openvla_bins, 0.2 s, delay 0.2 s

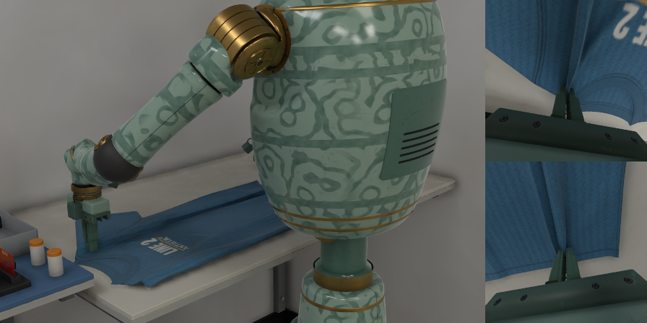R 88 74 1950, 2 96 27, -70 -18 69, 4. L -351 195 1542, 1 96 27, 70 18 -69, 4. Base. Camera 614, -2 -96 -27

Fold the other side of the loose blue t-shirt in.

134 115 119 128 128 128 13 132 116 118 128 130 127 0 128 128 128
